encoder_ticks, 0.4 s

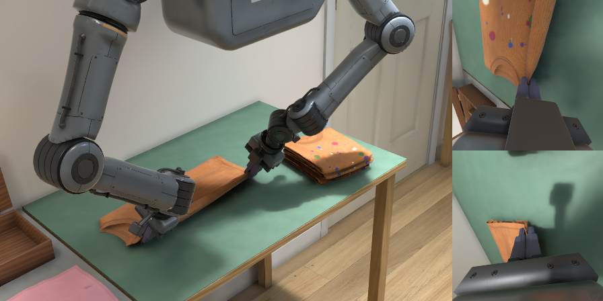R joints -22 39 -58 98 35 -33 -52, 209 -207 29, 53 3 -85, -84 -5 -53, 5. L joints -8 37 -83 95 53 -43 -44, 185 174 29, 53 3 -85, -85 -5 -53, 5. Torso joints 637. Base. Camera -930 877 973, 66 -58 -49, -68 -73 -5
1799,2491,1388,3167,2441,1675,1451,5,1957,2469,1098,3134,2647,1563,1549,5,637,0,0,2048

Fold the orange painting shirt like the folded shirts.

1797,2487,1387,3167,2449,1669,1445,28,1956,2470,1097,3136,2648,1565,1547,27,637,0,0,2048
